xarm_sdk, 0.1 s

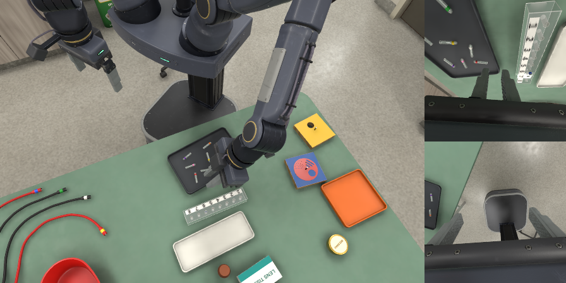R 437 86 221, 0 0 -100, 0 -100 0, 110. L 464 428 62, 35 -35 -87, 71 71 0, 20. Camera 681 561 753, -40 -24 -88, -54 84 1
right.set_servo_cartesian([437.3, 85.6, 221.1, 179.9, 0.1, 0.0])
right.set_gripper_position(850)
left.set_servo_cartesian([464.0, 427.5, 62.3, -179.8, 29.7, 135.0])
left.set_gripper_position(157)

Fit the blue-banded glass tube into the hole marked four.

right.set_servo_cartesian([437.3, 85.6, 221.3, 180.0, 0.1, 0.0])
left.set_servo_cartesian([497.4, 445.4, 74.5, -179.8, 42.4, 135.0])
